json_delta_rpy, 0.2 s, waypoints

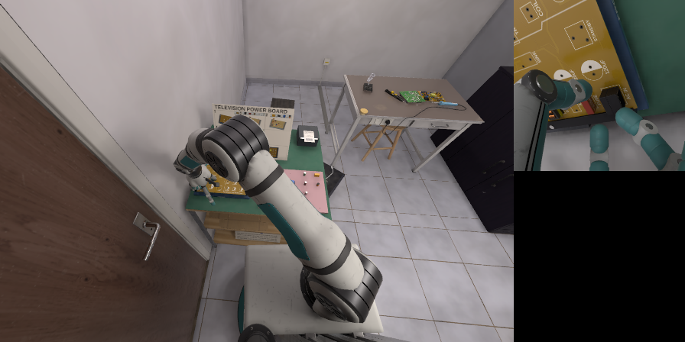R 516 432 95, 25 -3 -97, -12 99 -6, 33, tips 0 -24 147, 111 -36 130, 14 19 147, -15 21 147, -111 -36 130. Base. Camera 15 190 896, 58 -1 -82, -2 -100 0

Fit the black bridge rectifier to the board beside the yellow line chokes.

{"arm": {"position": {"x": -11.2, "y": -51.3, "z": 7.1}, "rotation": {"roll": 0.2, "pitch": 2.4, "yaw": -14.4}, "grip": 0.16, "thumb": {"thumb_x": 0.0, "thumb_y": 4.9, "thumb_z": -0.1}, "index": {"index_x": 1.5, "index_y": -0.7, "index_z": -1.6}, "middle": {"middle_x": -2.5, "middle_y": -3.9, "middle_z": -0.1}, "ring": {"ring_x": 2.9, "ring_y": -3.9, "ring_z": 0.0}, "little": {"little_x": -1.7, "little_y": -0.7, "little_z": -1.8}}, "base": {"forward": 0.1, "left": 0.1, "turn_left": 0.0}}
